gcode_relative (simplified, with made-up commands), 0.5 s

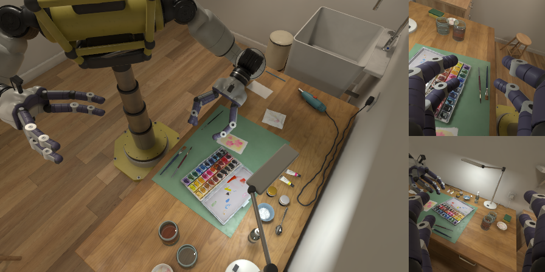R 615 -101 447, 50 84 -20, 86 -46 22, 202, tips 29 -117 235, 29 116 235, -29 116 235, -29 -116 235. L 573 340 249, 51 -68 -52, -67 -70 25, 95, tips 29 67 235, 29 -54 235, -29 -54 235, -29 55 235. Camera 1162 164 1085, -54 16 -82, 24 97 3

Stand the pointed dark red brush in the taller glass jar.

T1 G91 G1 X0.1 Y0.0 Z0.0
T2 G91 G1 X21.2 Y-74.2 Z-51.1 A2.5 B8.4 C-1.7 S50.8
T2 M100 (thumb) 0.0 -19.6 -11.4
T2 M100 (index) 0.0 19.1 -22.8
T2 M100 (middle) 0.0 19.1 -22.8
T2 M100 (ring) 0.0 -19.0 -23.2
